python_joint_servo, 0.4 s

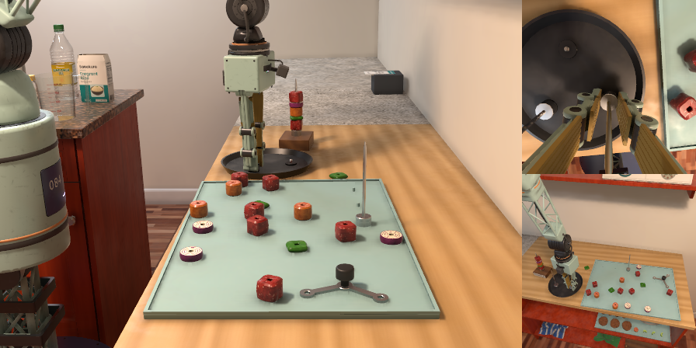R joints 4 36 126 0 18 11, 634 -46 917, 0 0 -100, -26 -96 0, 26. Torso joints 159. Base. Camera 745 -1412 1308, -7 95 -30, 100 6 -3
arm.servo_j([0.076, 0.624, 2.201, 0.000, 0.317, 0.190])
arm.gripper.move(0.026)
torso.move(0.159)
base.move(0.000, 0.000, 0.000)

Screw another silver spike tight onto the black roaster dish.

arm.servo_j([0.075, 0.624, 2.202, -0.004, 0.315, 0.860])
arm.gripper.move(0.000)
